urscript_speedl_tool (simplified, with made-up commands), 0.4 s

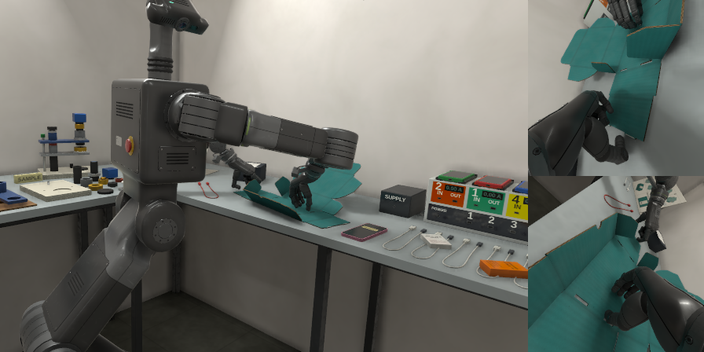R 155 375 1403, 21 97 14, -62 2 78, 36, tips 15 21 124, 21 72 125, 4 73 125, -12 73 122, -28 75 109. L -52 387 1653, 11 97 21, -98 8 15, 29, tips 16 -16 107, 16 -77 107, 6 -44 74, -10 -40 66, -22 -39 60. Base. Camera 395, 1 19 98, 100 -5 0

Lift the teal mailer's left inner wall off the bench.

right: speedl(in_tool([0.000, 0.000, 0.000, 0.00, 0.00, 0.00]), a=5)
right: rq_move(162)
right: set_thumb([0.000, 0.000, 0.000])
right: set_index([0.000, 0.000, 0.000])
right: set_middle([0.000, 0.000, 0.000])
right: set_ring([0.000, 0.000, 0.000])
right: set_little([0.000, 0.000, 0.000])
left: speedl(in_tool([0.023, -0.017, 0.021, 0.00, 0.00, 0.00]), a=5)
left: rq_move(177)
left: set_thumb([0.000, 0.000, 0.000])
left: set_index([0.000, 0.000, 0.000])
left: set_middle([0.000, 0.000, 0.000])
left: set_ring([0.000, 0.000, 0.000])
left: set_little([0.000, 0.000, 0.000])
set_base([0.000, 0.000, 0.000])
